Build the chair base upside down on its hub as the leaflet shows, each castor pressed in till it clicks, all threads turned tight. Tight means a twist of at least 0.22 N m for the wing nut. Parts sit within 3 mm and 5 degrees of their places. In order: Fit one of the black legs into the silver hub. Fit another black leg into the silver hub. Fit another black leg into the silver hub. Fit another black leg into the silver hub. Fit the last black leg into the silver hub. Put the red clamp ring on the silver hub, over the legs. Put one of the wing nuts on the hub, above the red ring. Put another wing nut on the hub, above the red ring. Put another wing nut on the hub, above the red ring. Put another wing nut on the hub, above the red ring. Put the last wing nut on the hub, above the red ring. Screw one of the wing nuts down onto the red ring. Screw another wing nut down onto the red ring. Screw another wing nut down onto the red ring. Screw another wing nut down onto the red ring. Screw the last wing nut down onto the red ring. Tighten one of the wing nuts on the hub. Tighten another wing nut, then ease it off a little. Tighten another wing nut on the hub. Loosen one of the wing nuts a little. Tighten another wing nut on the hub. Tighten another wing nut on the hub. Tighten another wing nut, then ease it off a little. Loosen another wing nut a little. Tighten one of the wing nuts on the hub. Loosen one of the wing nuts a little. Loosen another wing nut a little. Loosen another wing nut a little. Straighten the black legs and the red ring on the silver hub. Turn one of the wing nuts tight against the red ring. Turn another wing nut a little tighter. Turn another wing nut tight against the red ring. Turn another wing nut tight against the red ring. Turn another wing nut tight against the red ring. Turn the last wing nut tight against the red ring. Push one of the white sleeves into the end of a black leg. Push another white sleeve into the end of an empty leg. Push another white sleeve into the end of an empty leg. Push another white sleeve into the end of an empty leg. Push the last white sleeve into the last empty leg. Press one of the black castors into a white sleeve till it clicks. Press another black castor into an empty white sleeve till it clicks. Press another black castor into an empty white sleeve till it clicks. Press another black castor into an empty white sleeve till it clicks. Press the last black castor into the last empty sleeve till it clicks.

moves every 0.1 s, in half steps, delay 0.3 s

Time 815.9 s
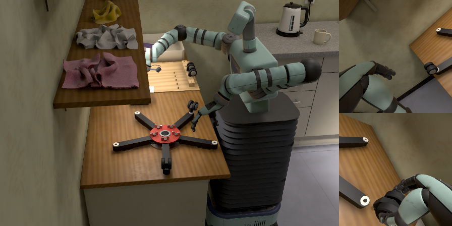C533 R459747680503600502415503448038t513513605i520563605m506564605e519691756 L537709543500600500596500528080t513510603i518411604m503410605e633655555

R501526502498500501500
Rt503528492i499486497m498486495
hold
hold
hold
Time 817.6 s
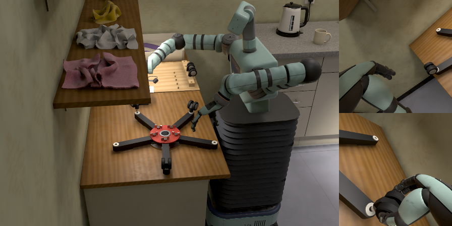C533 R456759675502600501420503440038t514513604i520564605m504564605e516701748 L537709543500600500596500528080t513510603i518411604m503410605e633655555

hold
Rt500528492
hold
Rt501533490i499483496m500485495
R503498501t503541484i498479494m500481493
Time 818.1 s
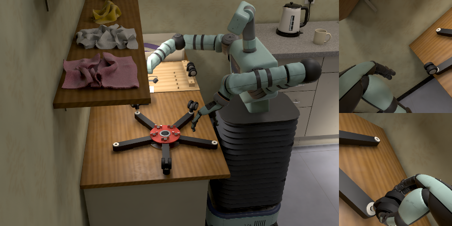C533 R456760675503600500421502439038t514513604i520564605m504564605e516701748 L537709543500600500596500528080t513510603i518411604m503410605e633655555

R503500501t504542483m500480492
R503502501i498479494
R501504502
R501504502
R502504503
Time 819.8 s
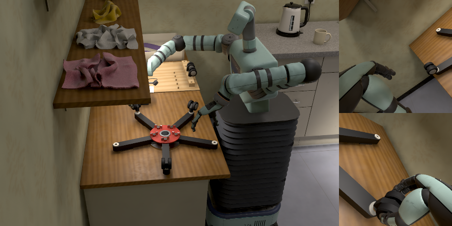C533 R456764675504600500419503441038t512513604i521563605m504564605e516703748 L537709543500600500596500528080t513510603i518411604m503410605e633655555

R504518502
R501522502
R501522502
hold
R502512503
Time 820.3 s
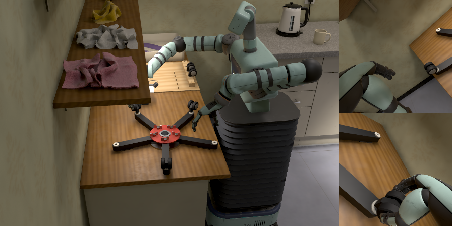C533 R456766675503600499419502442037t512514604i521563605m504564605e516705747 L538709543500600500596500528080t513510603i518411604m503410605e633655555

R502506503
R502500503500500500500
R504494502
R504492502
R504490502
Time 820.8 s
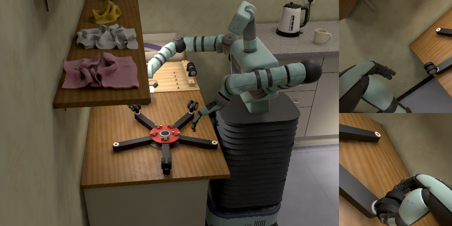C533 R456766675503600499419502442038t512513604i520563605m504563604e516705747 L537709543500600500596500528080t513510603i518411604m503410605e632655555

R504488502
hold
hold
R504490502t502523495i499489498m500489497
Rt499500500i500499500m500499500
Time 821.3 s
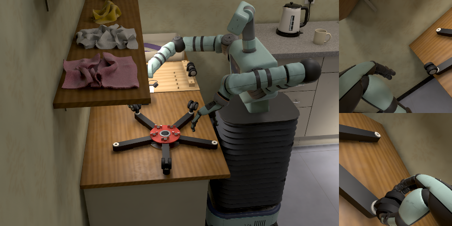C533 R456766675503600499419502442038t512513604i521563605m504564605e516705748 L537709543500600500596500528080t513510603i518411604m503410605e633655555

Rt500499500i500501500m500501500
Rt500499500i500501500m500501500
Rt500499500i500502500m500502500
Rt500498500i500502500m500502500
Rt501493499i500508499m500508499
Rt501491500i499511500m500511500
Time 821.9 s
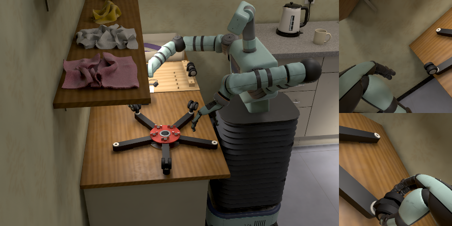C533 R456765675503600499419502442043t512511605i521566606m504566606e516704748 L537709543500600500596500528080t513510603i518411604m503410605e633655555

Rt501494500i499507500m501507500
R501498502m501502500
hold
hold
R502482503
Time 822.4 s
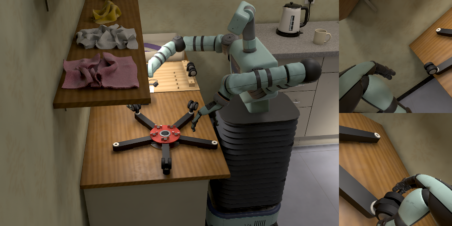C533 R456765675503600499419502442061t513503604i520576605m505576605e516704748 L537709543500600500596500528080t513510603i518411604m503410605e633655555

R502464503
R503442501
R503422501
R503410501e498448501
R501408502
R503424501
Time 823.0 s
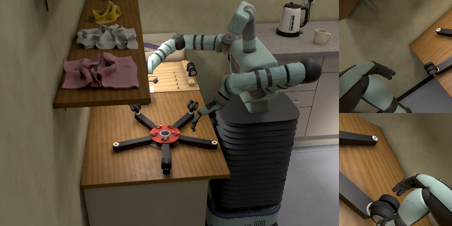C533 R456758675503600499419502442061t513503604i520576605m505576605e516701749 L537709543500600500596500528080t513510603i518411604m503410605e633655555

R501446502
R502470503
hold
hold
hold
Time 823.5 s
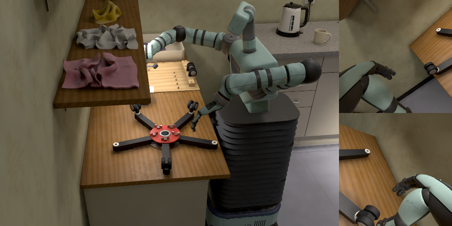C533 R456737675503600499419502442061t513503604i520576605m505576605e516689749 L537709543500600500596500528080t513510603i518411604m503410605e633655555

R506498501
R523502501499496498500
R550508502499490496500e507522524
R581508505498486494500e514534541
R603504512497482495500e522536553
R616498520497478499500e529536560
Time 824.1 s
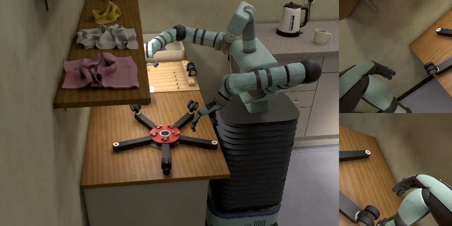C533 R457736674503600499419502442061t513503604i520576605m505576605e517689750 L537709543500600500596500528080t513510603i518411604m503410605e633655555

R619492525499478503500e534536559
R610490529501480504500t500501500e535530554
R591490527502484506500e532522546
R566492522503490505500e523514530
R533494513e512506518
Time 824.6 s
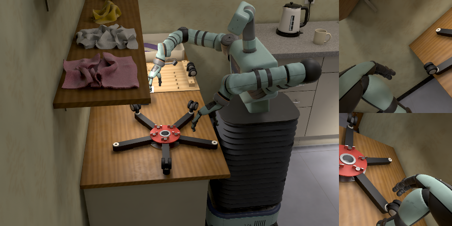C533 R486737678504600499431502428061t513503604i520576605m505576605e524698766 L537709543500600500596500528080t513510603i518411604m503410605e633655555

R512496504500498500500
hold
R501498502
hold
Re500488500
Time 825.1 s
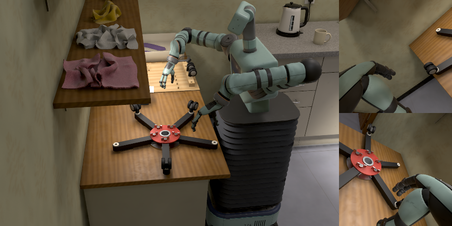C533 R500736683499600500437500422060t513503604i520576605m505576605e529701773 L537709543500600500596500528080t513510603i518411604m503410605e633655555

Re501456502
Re503432501
Re504430499
Re504432492
Re506430491
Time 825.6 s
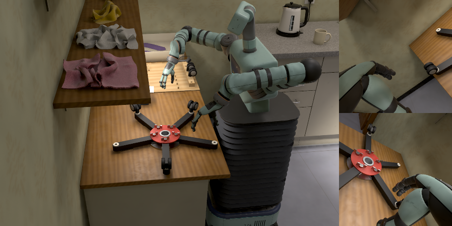C533 R500736683500600500437500422060t513503604i520576605m505576605e530696774 L537709543500600500596500528080t513510603i518411604m503410605e633655555

Re507432485 Le497500499
Re508434483
Re508436480
Re507442475
hold
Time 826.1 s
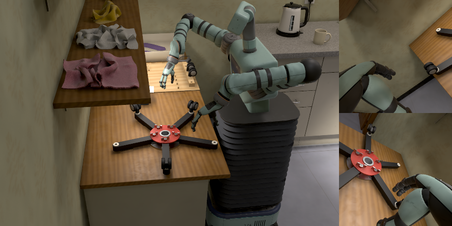C533 R500736683500600500437500422060t513503604i520576605m505576605e531677772 L537709543500600500596500528080t513510603i518411604m503410605e633655555

hold
hold
hold
B500495500
B500485500
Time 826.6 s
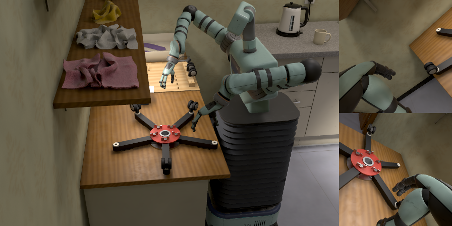C533 R500736683500600500437500422060t513503604i520576605m505576605e533666768 L537709543500600500596500528080t513510603i518411604m503410605e633655555

B500474500
B499464500
B499455500
B500447501
B500441501
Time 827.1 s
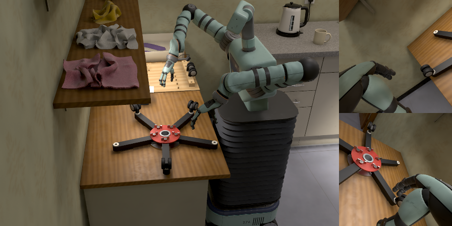C533 R499736690500600500437500422060t513503604i520576605m505576605e532666775 L537709550500600500596500528080t513510603i518411604m503410605e632655561

B499438500
B499436500
B499436501
B499438501
B500442500
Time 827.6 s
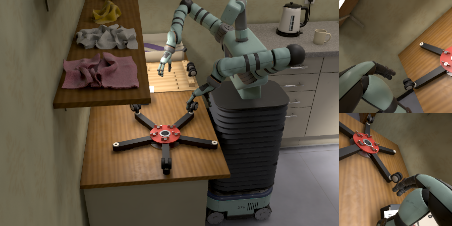C533 R496736722500600500437500422060t513503604i520576605m505576605e529666804 L533709582500600500596500529080t513510603i518411604m503410605e629655591

B500448500
B499456500
B500465500
B500475500
B500487500
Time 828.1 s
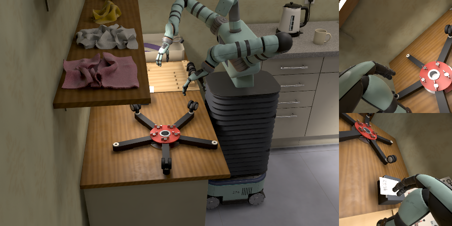C533 R493736755500600499437500422060t513503604i520576605m505576605e526666837 L530708615500600500596500529080t513510603i518411604m503410605e626655624

hold
hold
hold
hold
hold
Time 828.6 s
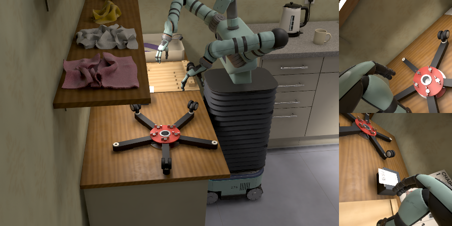C533 R492736763500600500437500422060t513503604i520576605m505576605e524666848 L530709623500600500596500529080t513510603i518411604m503410605e625655636

R511502519500484500500
R520508530500468500500
R530512540499454498500
R537514550499442498500
R541518557501436497500
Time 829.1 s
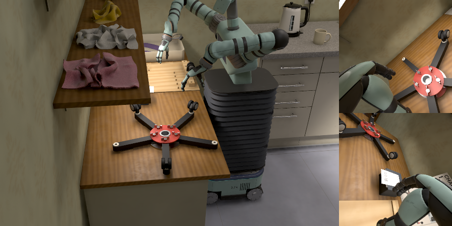C533 R493737765500600500444500417060t513503604i520576605m505576605e525666849 L530709623500600500596500529080t513510603i518411604m503410605e625655636

R544520560501432497500
R544518560499428498500
R544518560501426497500t500501500
R544518560502428496500i500499500m500499500
R545518559502428496500
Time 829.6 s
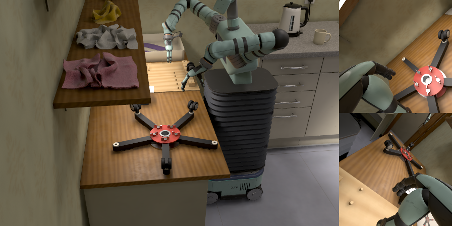C533 R504742779500600500499500400060t513503604i520576605m506576605e534674862 L530709623500600500596500529080t513510603i518411604m503410605e625655636

R546518560502428496500e502506503
R545520562503428498500e501500502
R544520560503428498500
R545518559503428498500
R546518560504428499500
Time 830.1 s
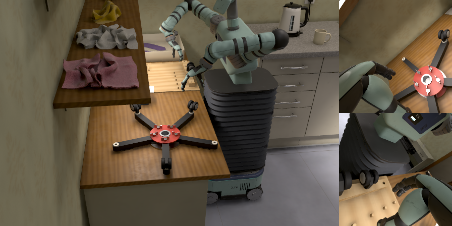C533 R516748796501600501563500423059t513504604i520575605m505575605e538680867 L530709623500600500596500529080t513510603i518411604m503410605e625655636

R545518562504430499500
R540518555504434499500
R536516548504442499500
R527512540503454501500
R519510528503468501500
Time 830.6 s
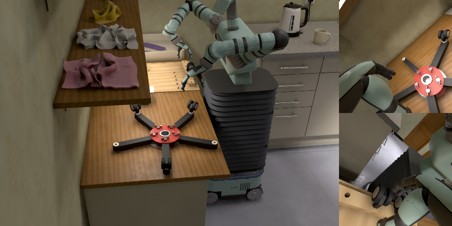C533 R528754812500600503598501479059t513504604i520575605m505575605e540681868 L530709623500600500596500529080t513510603i518411604m503410605e625655636

R512504514503484501500
R505500504
hold
R501498502
R501498502
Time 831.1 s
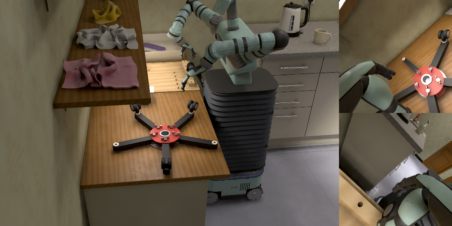C533 R533757819499600504599501510059t513504604i520575605m505575605e542682870 L530709623500600500596500529080t513510603i518411604m503410605e625655636

R502508499503500501500
R501520497
R501526497503498501500
R499528498503498501500
R500526500
R503522501
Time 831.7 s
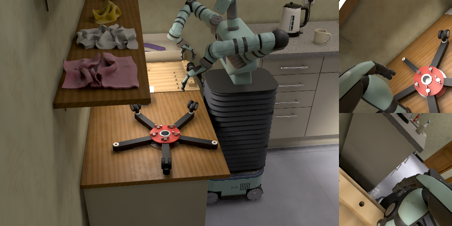C533 R533759819499600505599501510059t513504604i520575605m505575605e540684869 L530709623500600500596500529080t513510603i518411604m503410605e625655636

R503518501
R503512501
R502504496
R502500492e490498492
R504498488
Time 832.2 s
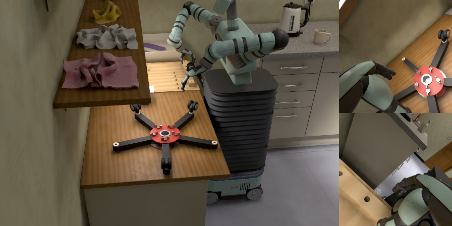C533 R533767819499600507599500511059t513504604i520575605m505575605e536688867 L530709623500600500596500529080t513510603i518411604m503410605e625655636

R505498482
R504498478
R504498478
R504498478
R504498478
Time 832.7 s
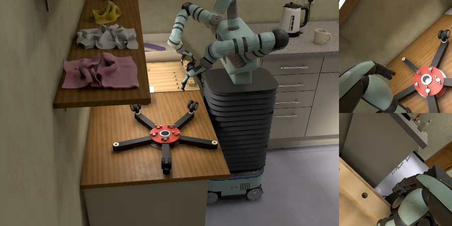C533 R533768816499600507599501511059t513504604i520575605m506575605e534689866 L530709623500600500596500529080t513510603i518411604m503410605e625655635

R504498478
R504496481
R503496483
R504498485
R503498491
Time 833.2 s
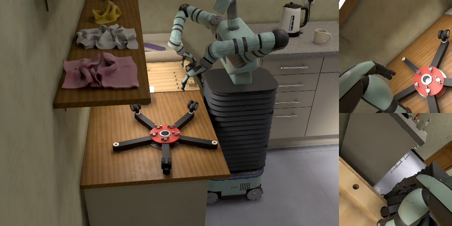C533 R534768810499600507599501511059t513504604i520575605m506575605e529690862 L530709623500600500596500529080t513510603i518411604m503410605e625655636

R501498494
hold
hold
R503498501t500503500i500498500m500497500
Rt500505500i500495500m500495500
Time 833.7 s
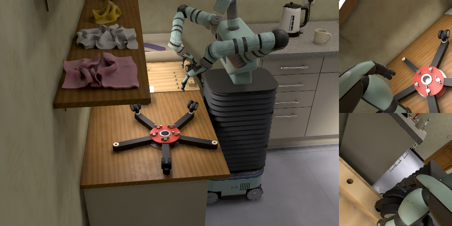C533 R534768806499600507599501511059t513504604i520575605m506575605e527691860 L530709623500600500596500529080t513510603i518411604m503410605e625655636

Rt500505500m500495500
Rt500505500i500495500m500495500
Rt500505500i500495500m500495500
Rt500505500i500495500m500495500
Rt500499500i500495500m499500500
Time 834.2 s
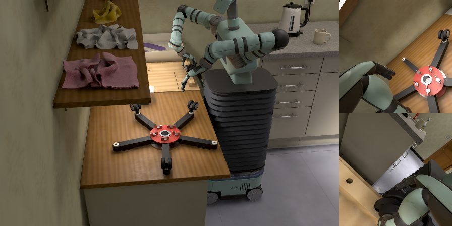C533 R534768806499600507599501511051t513508604i520571605m506571605e527691860 L530709623500600500596500529080t513510603i518411604m503410605e625655636

Ri500495500m500501500
Rt500501500i500499500m500499500
Rt500512499i500496499m500494499
Rt501523496i499492498m500489497
Rt502529493i499487497m500486496
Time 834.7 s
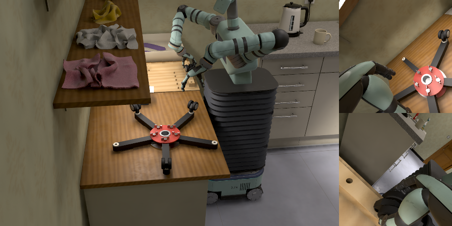C533 R534768806499600507599501511045t513509604i520564606m505569605e527691860 L530709623500600500596500529080t513510603i518411604m503410605e625655635

hold
R501494502i499485497m499486497
R503490501t502527493
R503486501
R501480502
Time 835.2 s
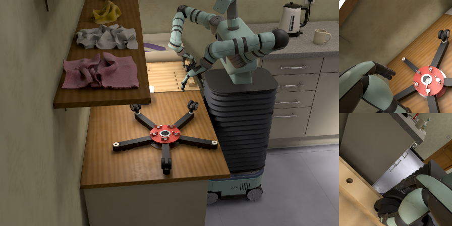C533 R534768806499600507599501511040t513513604i520564605m506567605e527691860 L530709623500600500596500529080t513510603i518411604m503410605e625655636

R501456502
R502430499
R502412499
R503406501
R503420501
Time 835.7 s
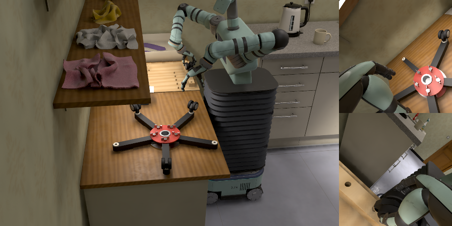C533 R534762806498600506599501511040t513513604i520563605m505566605e528688860 L530709623500600500596500529080t513510603i518411604m503410605e625655636

R503442501
R501468502
hold
hold
hold
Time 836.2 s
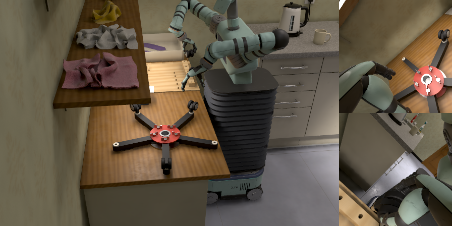C533 R534741806498600506599501511039t513513604i520563605m505566605e534676862 L530709623500600500596500529080t513510603i518411604m503410605e625655635

hold
hold
R502498499
hold
R502496499
R503496501
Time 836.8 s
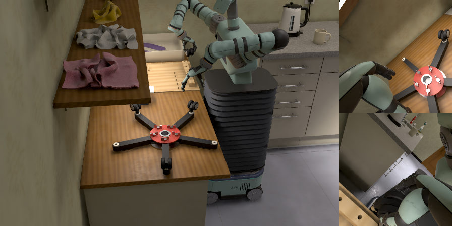C533 R534740806499600507599501511039t513513604i520563605m505566605e534675862 L530709623500600500596500529080t513510603i518411604m503410605e625655636

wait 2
B500501500
B500505500
B500512500
B500518500
B500524500
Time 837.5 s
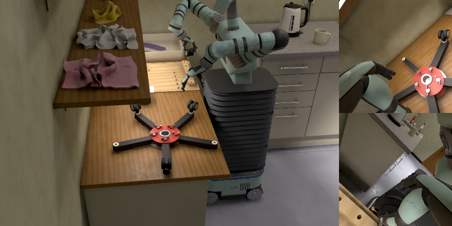C533 R534740806499600507599501511039t513513604i520563605m505566605e534675862 L530709623500600500596500529080t513510603i518411604m503410605e625655635

B500530500
B500536500
B499541500
B499546500
B500551501
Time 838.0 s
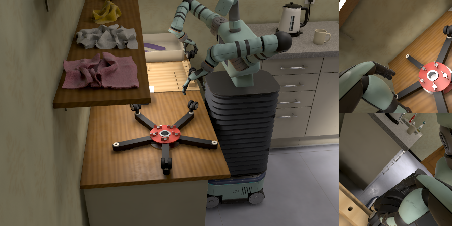C533 R535740795499600506599501511039t513513604i520563605m505566605e535675851 L531709612500600500596500529080t513510603i518411604m503410605e626655624

B500555501
B499558500
B499562500
B500565500
B500567500
